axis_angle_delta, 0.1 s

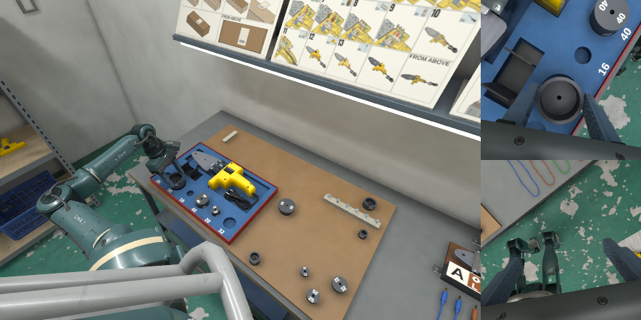R 382 -292 1159, 0 0 -100, 0 -100 0, 110. L 191 615 874, 23 -26 -94, -74 -67 0, 59. Base. Camera 152 -43 1561, 30 64 -71, 89 -46 -4

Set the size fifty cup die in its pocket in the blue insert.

right position: 0.0 0.0 0.0
left position: 0.3 -0.3 -0.2; gripper: 4.8
base: 0.0 0.0 0.0
